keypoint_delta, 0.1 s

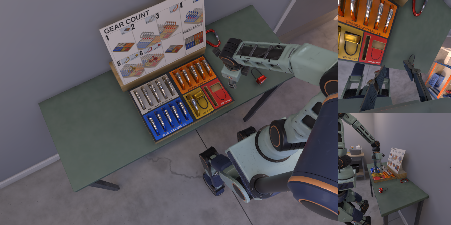R 274 993 484, 28 95 15, 43 -26 86, 60. Base. Camera 1143, 0 95 32, 100 0 0

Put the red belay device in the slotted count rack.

R573502528462501490493516473
